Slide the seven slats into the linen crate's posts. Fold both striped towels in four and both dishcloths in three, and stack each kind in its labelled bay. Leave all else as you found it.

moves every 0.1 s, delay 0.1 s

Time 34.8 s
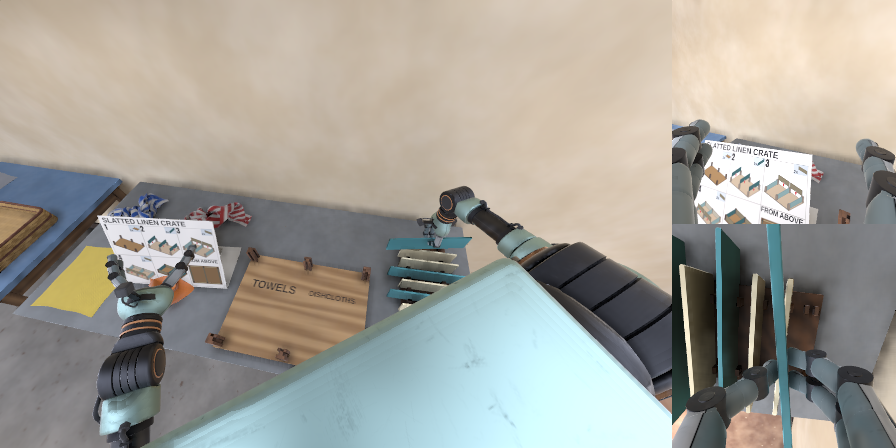C555 R588684358500600501495499600002t500490644i512508646m488508646e609602286 L395618308468505594594517531126t500575645i512426647m488426647e437625178 E475555

R473498471500483500500
R473499472500483500500
R473500473500483500500
R472500474499482501500
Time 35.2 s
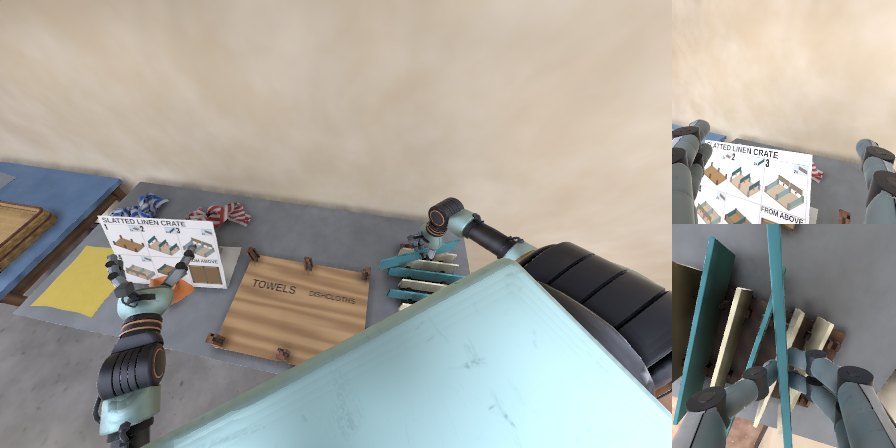C555 R576684345501600501470499595002t500490644i512508646m488508646e612602279 L395618308468505594594517531126t500575645i512426647m488426647e437624178 E475555

R473500475499482500500
R473500476500482500500
R473500477500483500500
R473499477499483500500
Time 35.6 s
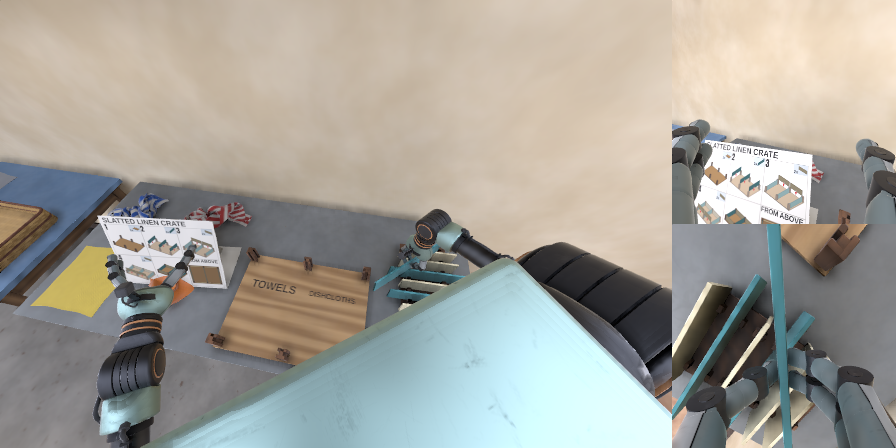C555 R566684336500600501449499586002t500490644i512508646m488508646e609607271 L395618308468505594594517531126t500575645i512426647m488426647e437625178 E475555

R472499476499483500500
R472499476500483500500
R471500476500482500500
R471500475499482500500
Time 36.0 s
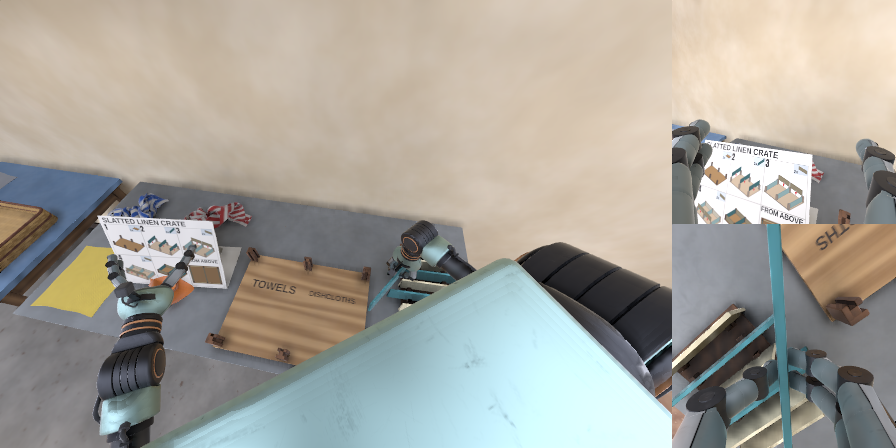C555 R553684325500600501427500568002t500490644i512508646m488508646e600616262 L395618308468505594594517531126t500575645i512426647m488426647e437625178 E475555

R470500474499482500500
R470500473500483500500
R470500472500483500500
R468501469500483500500
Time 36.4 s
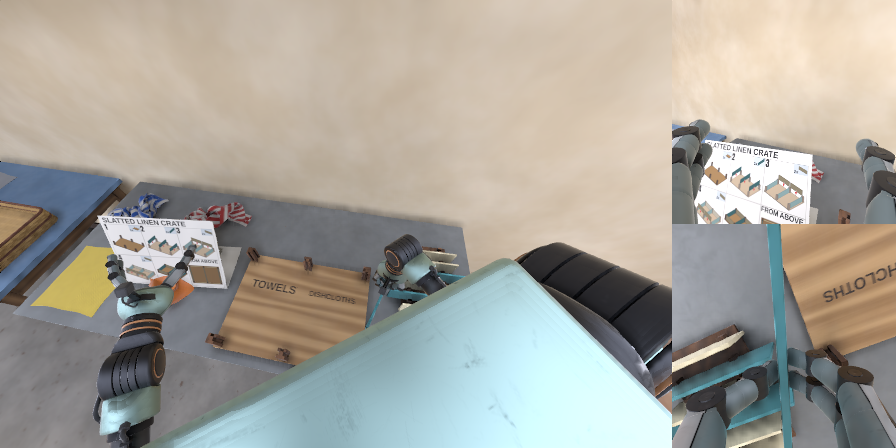C555 R541684314500600500412500547002t500490644i512508646m488508646e585624248 L395618308468505594594517531126t500575645i512426647m488426647e437625178 E475555

R468503468500483500500
R471504471500485500500
R478504478500489500500
R489502489
